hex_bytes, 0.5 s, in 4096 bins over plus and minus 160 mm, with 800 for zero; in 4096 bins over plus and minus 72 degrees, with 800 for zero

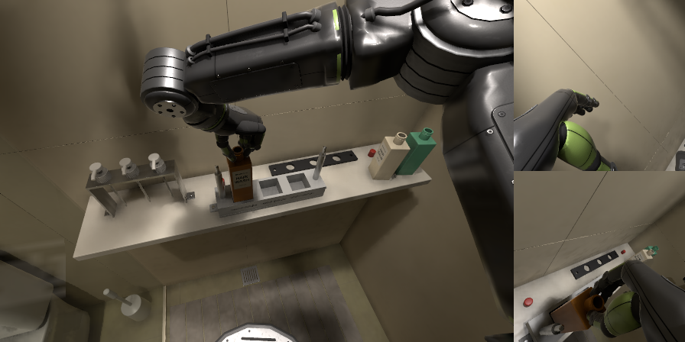R -38 337 347, 0 100 0, 73 0 68, 15, tips 15 30 124, 24 62 126, 6 59 124, -10 42 56, -22 42 51. L -109 -123 325, 5 97 24, -20 25 -95, 96, tips 15 12 123, 21 -106 124, 4 -106 125, -13 -107 122, -28 -104 102. Base. Head 2 49. Camera 529, 0 75 66, 100 0 0

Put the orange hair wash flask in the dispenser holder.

8017FC85A800800800FFF800800800800800800800800800800800800800800800800800800800800800000800800800800800800800800800800800800800800800800800800800800
